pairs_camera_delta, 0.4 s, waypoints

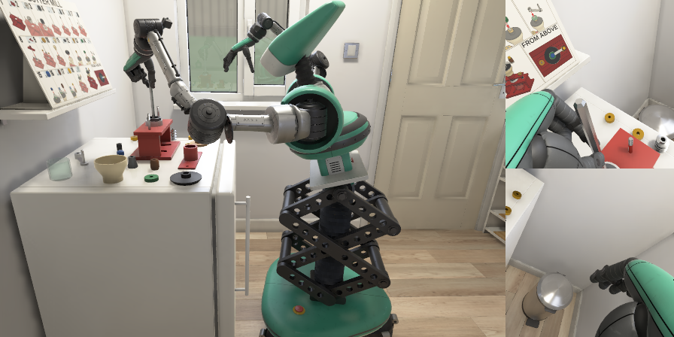R -59 -428 1459, -2 94 35, -99 -7 15, 96, tips 15 -12 123, 21 106 124, 4 106 125, -13 107 122, -28 104 102. L -347 -282 1129, 17 72 67, 89 18 -42, 0, tips 16 -37 124, 17 -55 126, 6 -46 63, -10 -42 56, -22 -42 51. Base. Camera 1219, 2 -94 -35

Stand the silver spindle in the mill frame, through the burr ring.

R: position x=+0 y=+0 z=+0 | L: position x=+1 y=+5 z=+1 thumb thumb_x=+3 thumb_y=-12 thumb_z=-4 index index_x=+2 index_y=+12 index_z=-5 middle middle_x=+0 middle_y=+0 middle_z=+0 ring ring_x=+0 ring_y=+0 ring_z=+0 little little_x=+1 little_y=+0 little_z=+0
